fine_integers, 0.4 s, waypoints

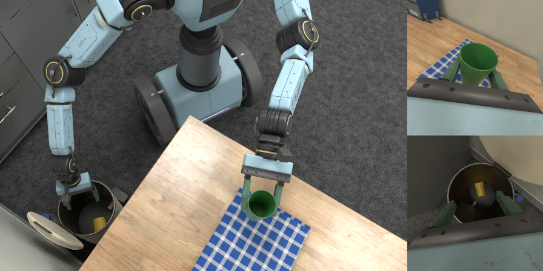R 300 -648 384, 41 -8 -91, -19 -98 0, 92. L 666 -224 877, 72 -60 -34, -64 -77 1, 60. Camera 732 -460 1737, -31 23 -92, 48 87 5
29962,-64838,38423,30140,-2916,6642,9243,66597,-22444,87669,21574,-7696,15069,6022

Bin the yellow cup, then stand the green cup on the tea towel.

29532,-64358,41019,30139,-2921,6645,9243,66595,-22448,85568,21572,-7695,15073,5846
